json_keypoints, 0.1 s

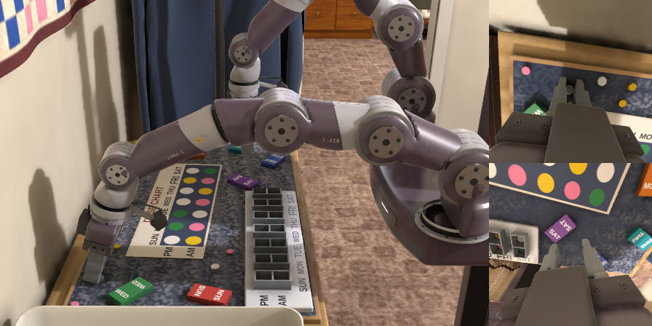R 426 -216 888, 1 0 -100, 35 -94 0, 41. L 696 186 811, 30 -1 -95, -5 -100 0, 16. Base. Camera 430 1117 1466, 0 -90 -43, -100 0 0
{"right": {"points": [425.0, -216.3, 1008.2, 415.1, -188.2, 888.1, 436.5, -244.8, 888.4]}, "left": {"points": [660.1, 187.5, 925.4, 694.9, 168.3, 810.7, 696.6, 204.5, 810.9]}, "base": [0.0, 0.0, 0.000]}

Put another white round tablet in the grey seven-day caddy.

{"left": {"points": [656.9, 188.0, 930.2, 691.4, 170.3, 815.5, 693.4, 202.5, 815.7]}, "base": [0.0, 0.1, 0.000]}
